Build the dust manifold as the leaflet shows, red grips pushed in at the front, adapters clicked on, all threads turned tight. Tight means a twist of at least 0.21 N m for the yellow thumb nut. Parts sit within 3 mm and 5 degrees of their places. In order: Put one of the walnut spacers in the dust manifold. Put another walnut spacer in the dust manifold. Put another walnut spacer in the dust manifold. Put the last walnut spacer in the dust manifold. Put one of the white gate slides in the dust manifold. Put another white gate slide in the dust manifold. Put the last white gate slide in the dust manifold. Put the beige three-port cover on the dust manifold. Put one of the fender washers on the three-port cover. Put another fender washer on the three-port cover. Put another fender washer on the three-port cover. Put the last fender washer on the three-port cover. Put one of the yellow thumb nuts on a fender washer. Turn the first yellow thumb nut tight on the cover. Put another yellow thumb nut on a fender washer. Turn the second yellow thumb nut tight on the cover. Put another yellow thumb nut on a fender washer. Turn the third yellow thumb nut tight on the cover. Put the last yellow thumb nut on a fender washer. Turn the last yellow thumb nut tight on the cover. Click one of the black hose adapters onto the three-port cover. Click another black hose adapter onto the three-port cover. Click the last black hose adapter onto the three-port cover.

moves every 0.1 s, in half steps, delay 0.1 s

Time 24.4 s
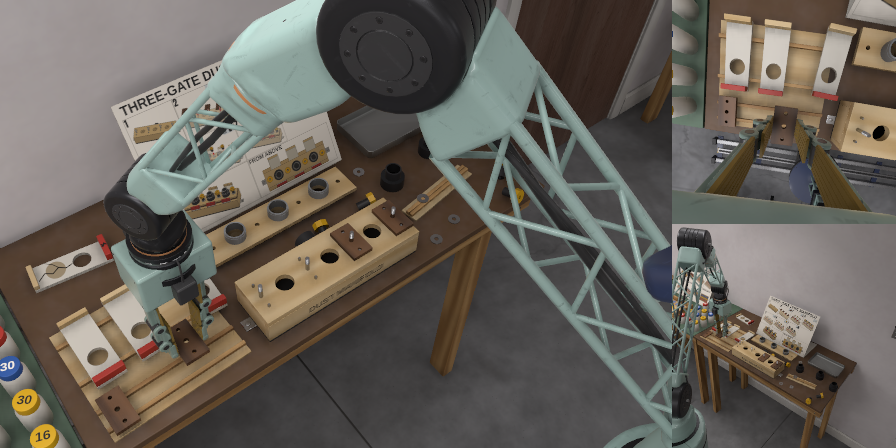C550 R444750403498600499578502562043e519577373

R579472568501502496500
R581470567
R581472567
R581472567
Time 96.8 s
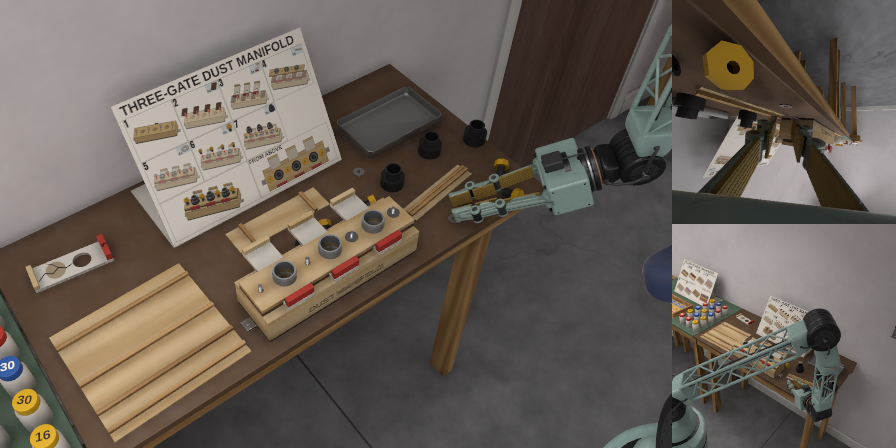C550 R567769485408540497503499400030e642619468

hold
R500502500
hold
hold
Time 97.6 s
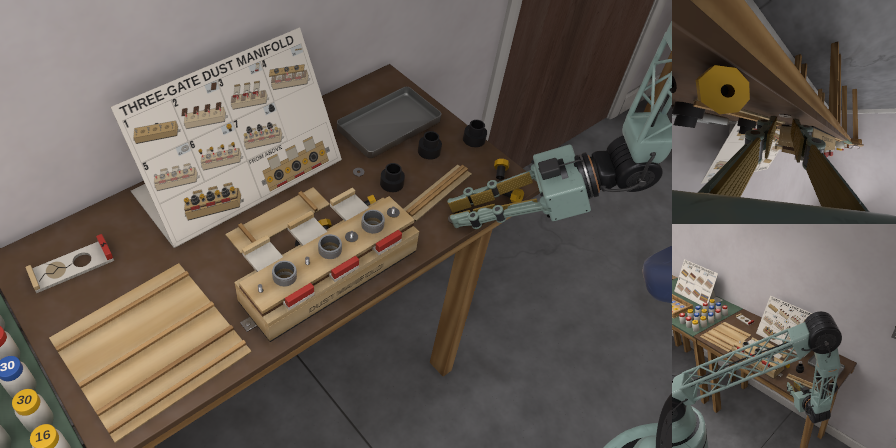C550 R567772485409541499502500400030e641620469

R502504499
R500502500
R500502500499500498486
hold
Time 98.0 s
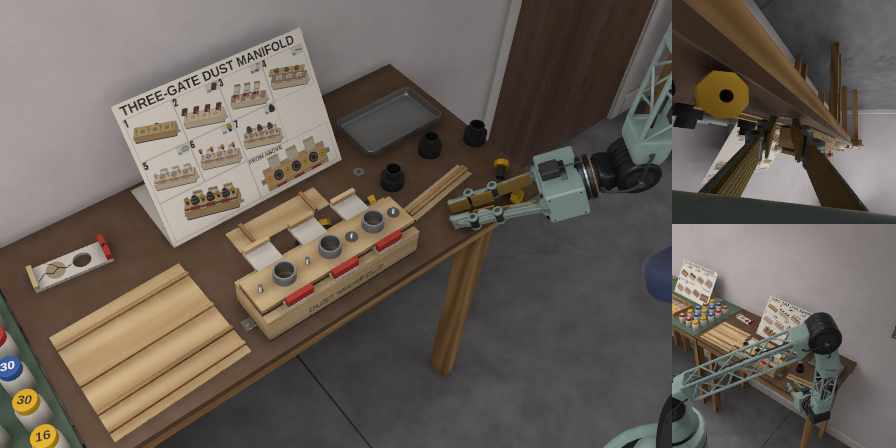C550 R567772485409541498502500400029e641621469

R500504500
hold
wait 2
R500492500500500500490
R497478499
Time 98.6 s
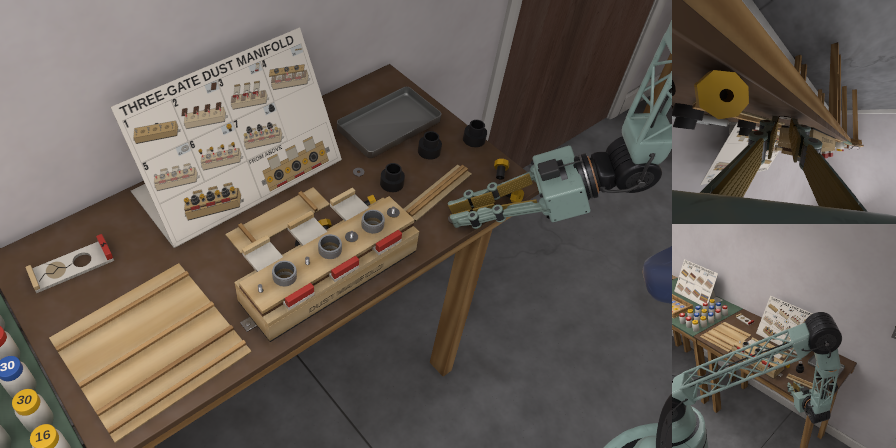C550 R567772485409541498502500400022e641620469

R495460498
R490448497499498498500
R475442490499492498500
R454442478501486497500
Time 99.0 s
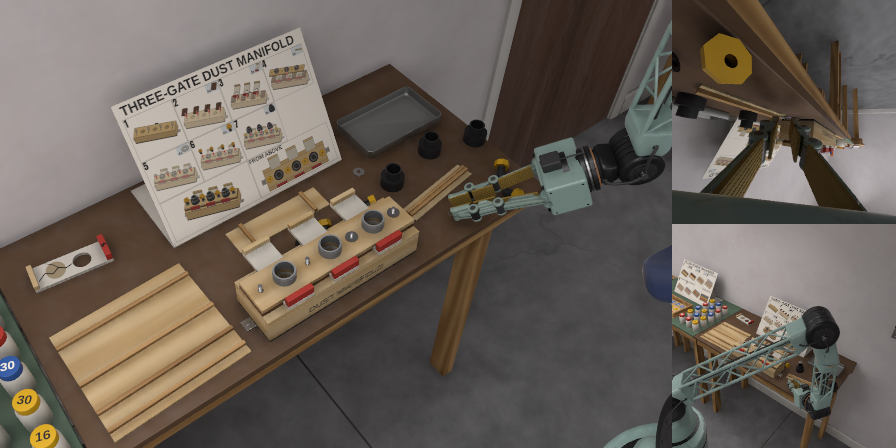C550 R566763484409542498502500400022e638610463

R432446469501482497500
R419448462501478496500
R412450461499476496500
R412450459499474498500
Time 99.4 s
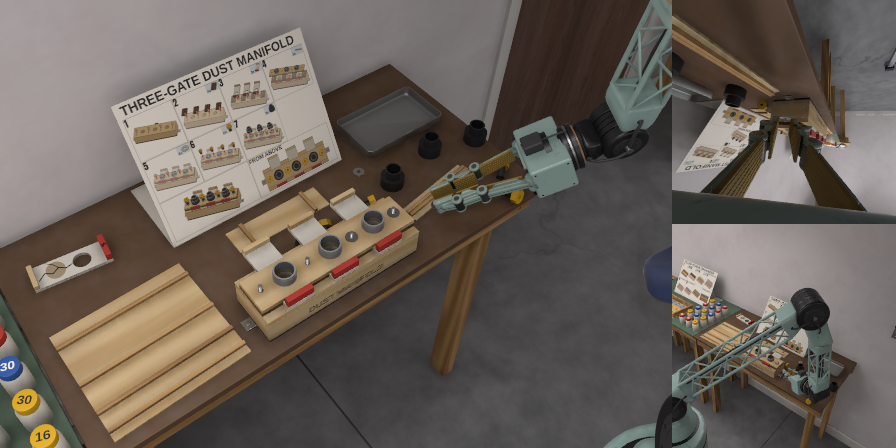C550 R551752477412546486516500401022e621598456

R412448459498474501500
R412448459499476503500
R412448461499476503500
R412450459498478505500
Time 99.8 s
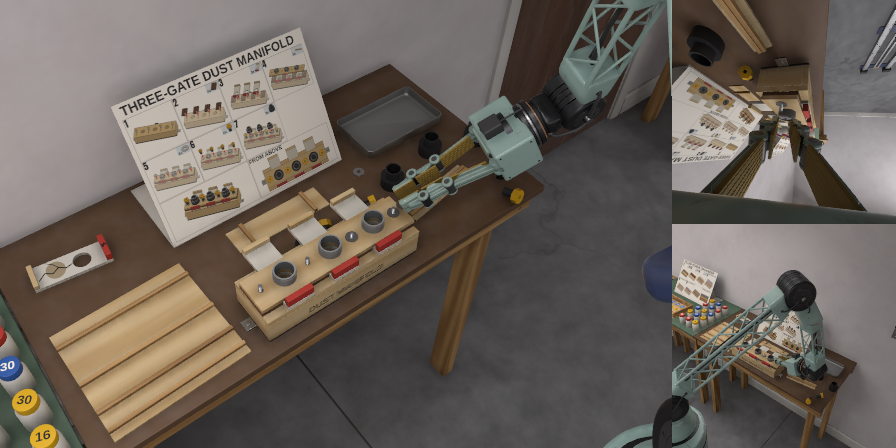C550 R532741469417548470534500406022e604590449

R412460459498478505500
R415476456498480507500
R417500449496482508500
R417522444496484508500
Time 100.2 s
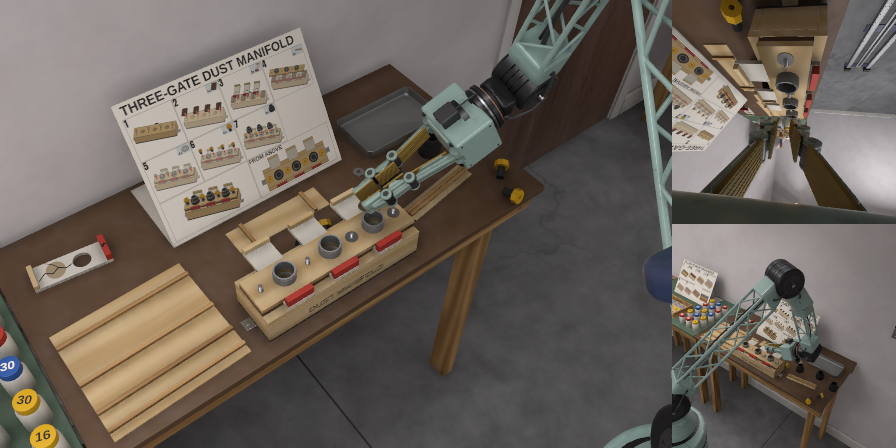C550 R513734459423546457549499413022e588589445

R419538443496486508500
R423544444498488505500
R437546452498492505500
R451542464499494504500
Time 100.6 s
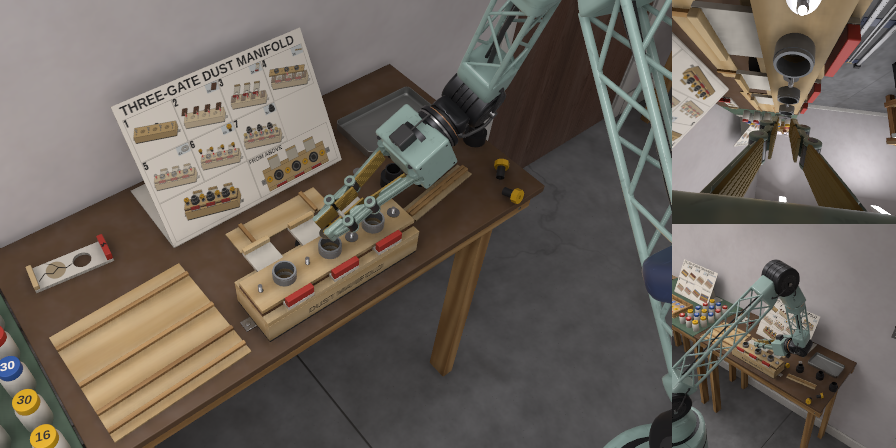C550 R496741447427543447558499419022e573598448

R474532481
R491520493
R499510498500502500500
hold
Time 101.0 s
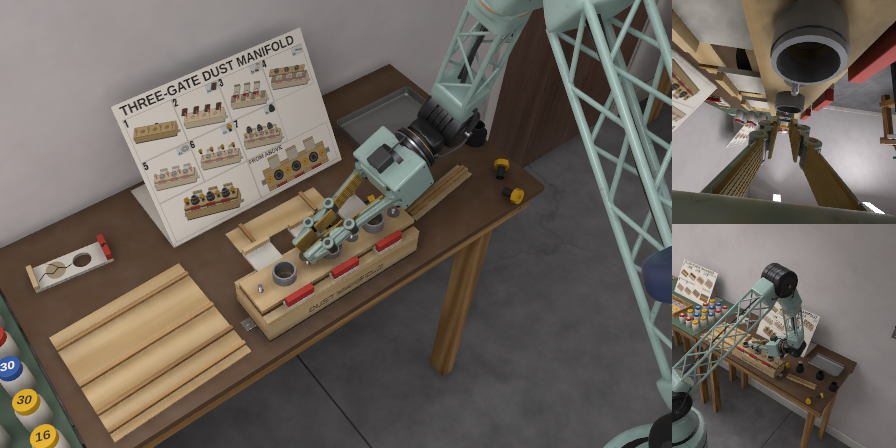C550 R491747443427541445560500420022e569602450

hold
hold
R503500501
hold
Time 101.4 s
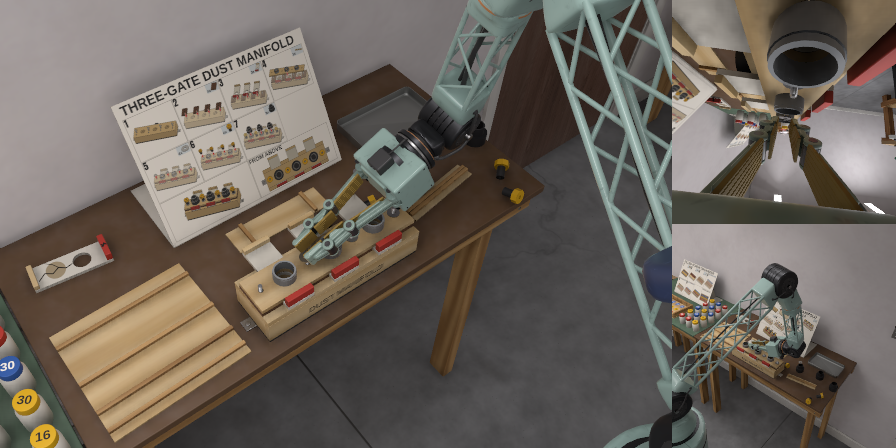C550 R491747443427541445560500420022e569602450

R504498501
R504498501
hold
hold
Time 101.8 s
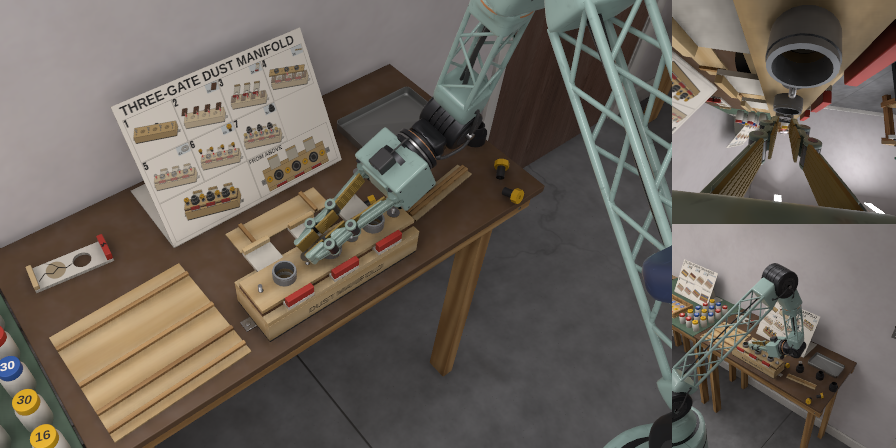C550 R492747443427541446560500420022e569602450

hold
hold
R498502501
R498504501
R497506499
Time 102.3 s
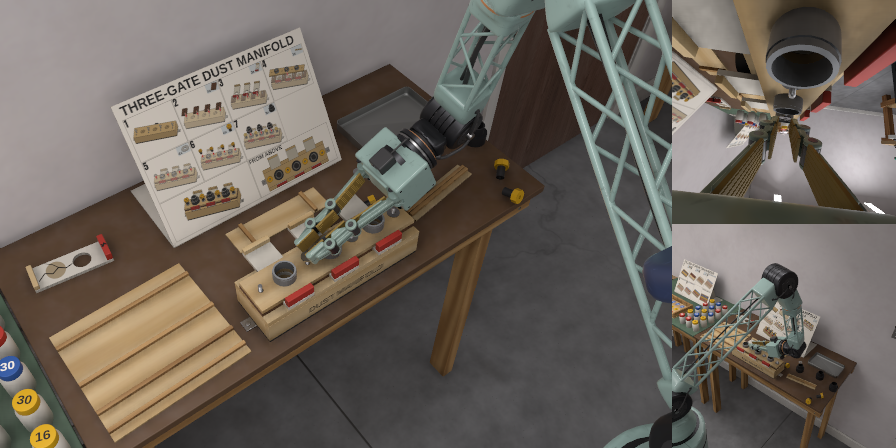C550 R492747443427541445560500420022e569602450

R499510498
R500512500
R501512502
R500508500
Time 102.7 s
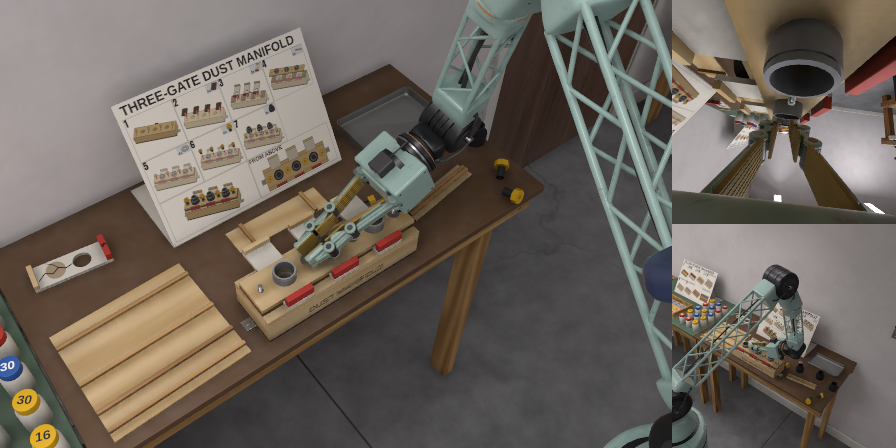C550 R492750443427541445560500420022e569604451

hold
R500502500
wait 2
R502500499500500500510
R500500500500500500506
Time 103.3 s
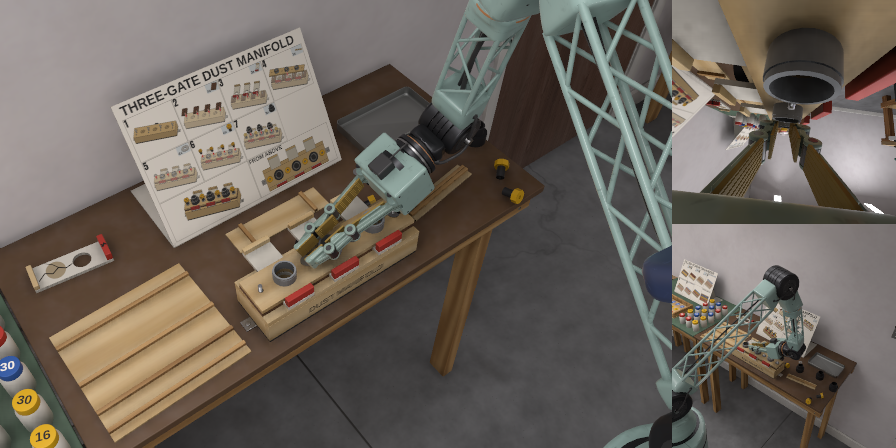C550 R492750443427541445560500420022e568604451

R500500500
hold
hold
hold
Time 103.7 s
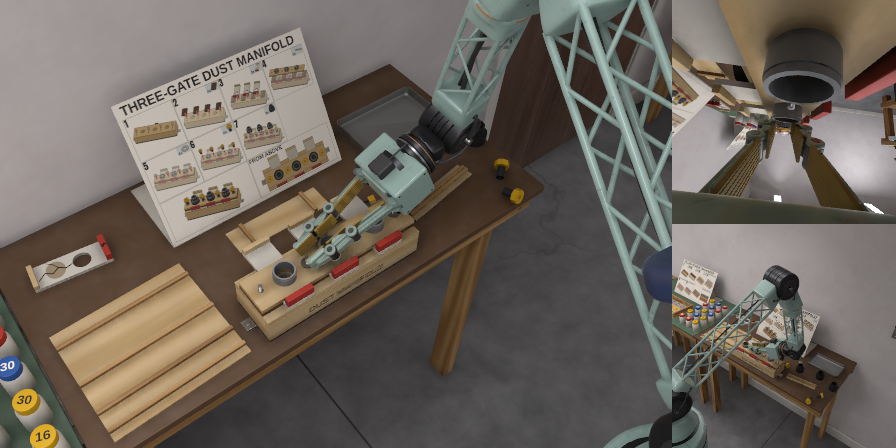C550 R492750443427541445560500420028e568604451

R500498500
R503490501
R506480504
R514468516
R523460530502498499503
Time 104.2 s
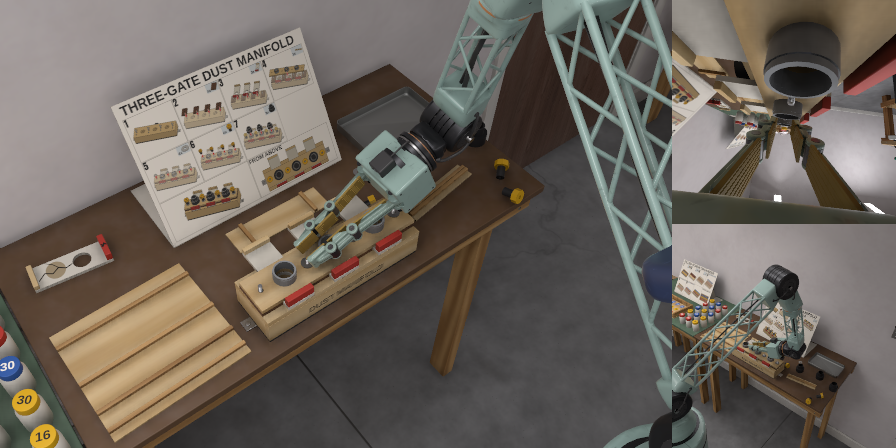C550 R493747444427541445560500420028e571601450

R534468554501494497500
R536484574501490497500
R532502593501486497500
R528514598503482497500
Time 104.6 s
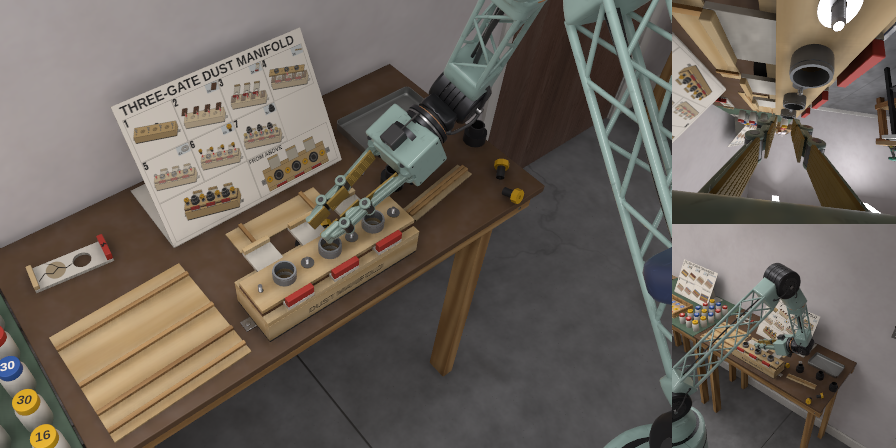C550 R500742457431543443564500423031e577602453

R525520603503482497500
R525520603502484499500
R525518602502486499500
R525520602502486499500
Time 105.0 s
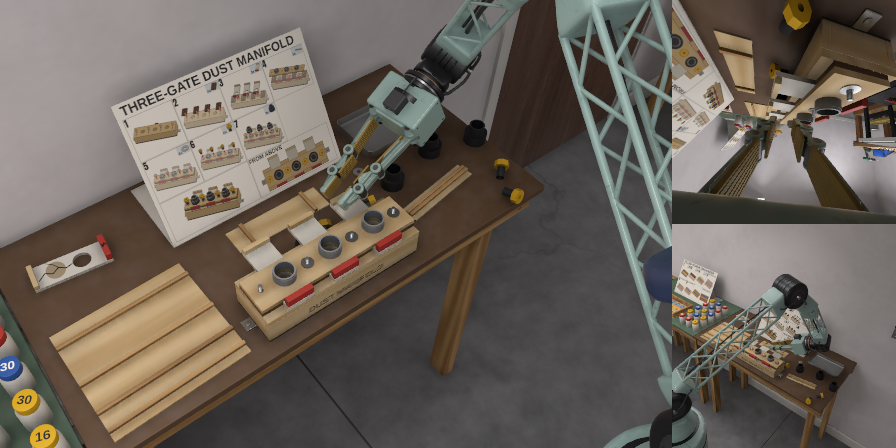C550 R506745478440546434574499432031e578617463

R525520602503484501500
R525522602503484501500
R523520598500486500500
R523520596500486500500
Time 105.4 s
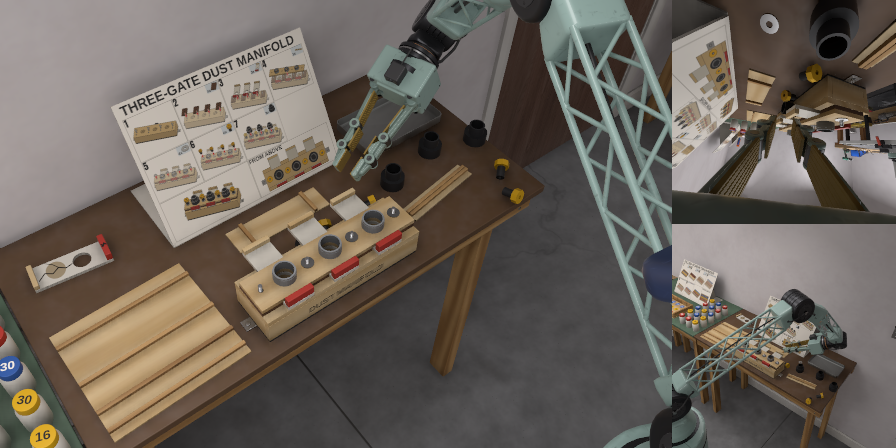C550 R511748500450548428582499443031e578637473

R520528588499488503500
R518538576499490503500
R513552555497494503500
R507568532498496505500
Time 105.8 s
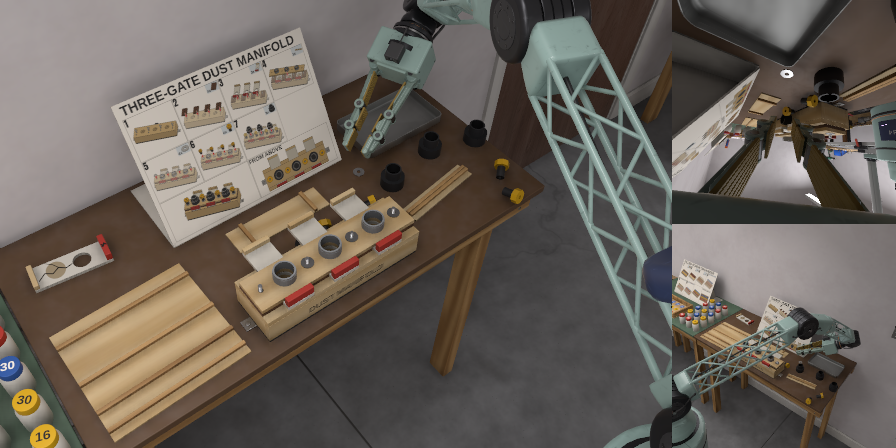C550 R516754519458549423587499451031e578663482

R504572511
R501566502499502503500
R499548498
R498532501
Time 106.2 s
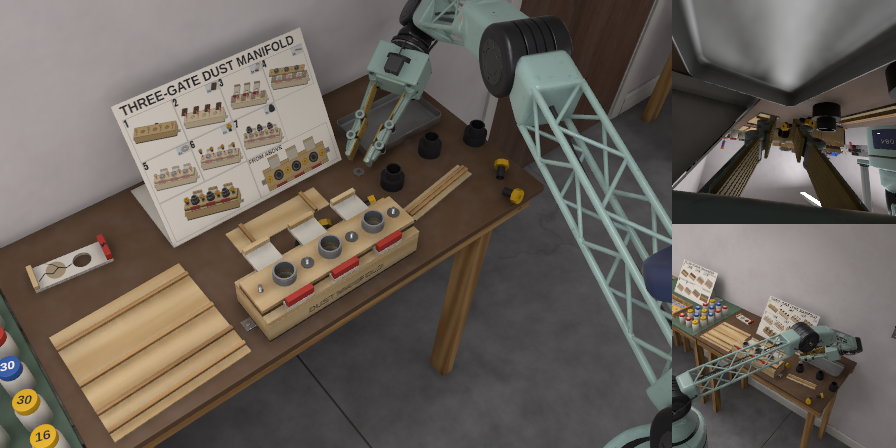C550 R516768521459547422588499453031e578677484

R500516500
hold
hold
hold
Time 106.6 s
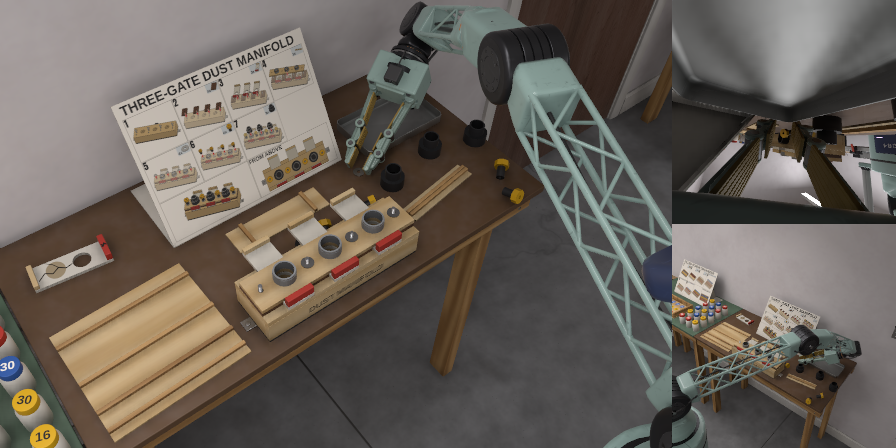C550 R516771521458547422588500452031e578678484

R500504500
R500506500
R500508500
R500506500
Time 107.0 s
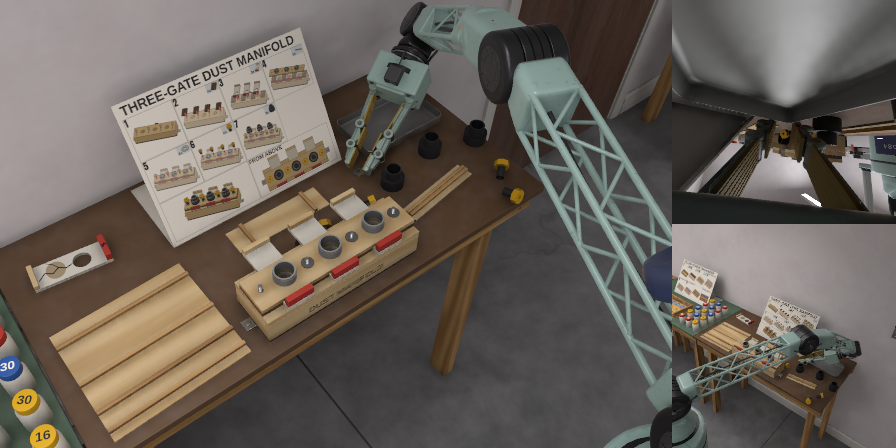C550 R516771521458547422588500452031e578679484

R500504500
R500502500502500499485
R500502500
R500504500
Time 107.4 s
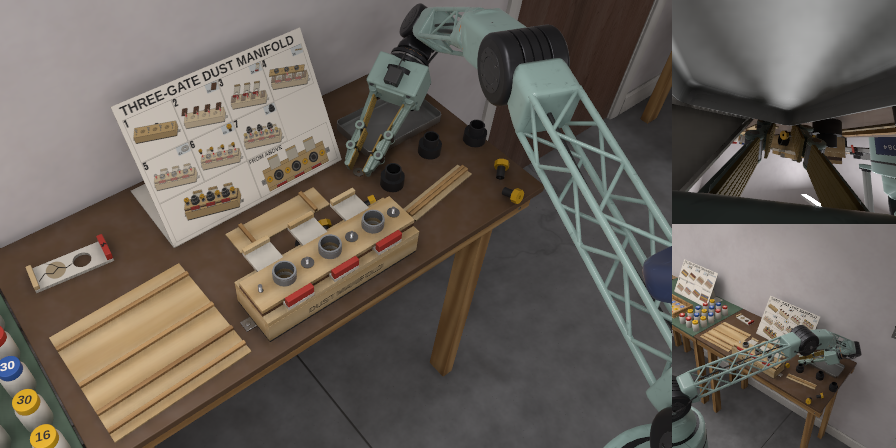C550 R516772521458548423588500452029e578678484

hold
hold
R500504500500500500500
hold
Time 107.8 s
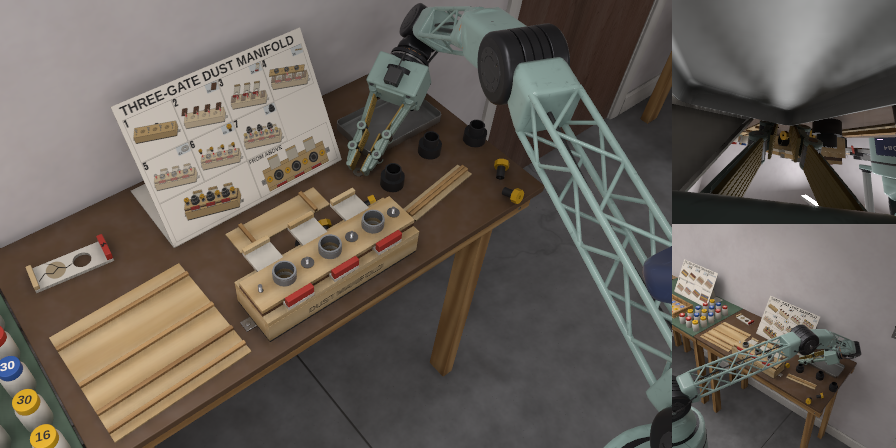C550 R516772521458547423588500452022e578679484

R500504500500500500490
hold
hold
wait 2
R500492500
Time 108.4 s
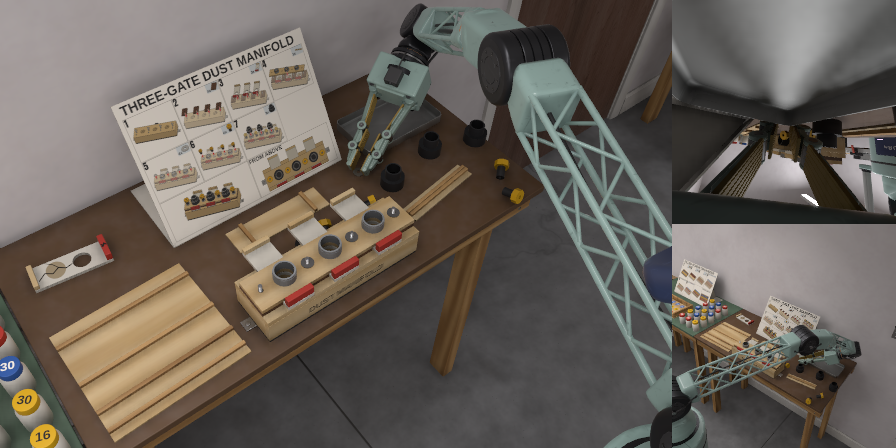C550 R516772521458547423588500452022e578679485

R500478500
R502458499
R500444500502498499500
R496432495504494499500
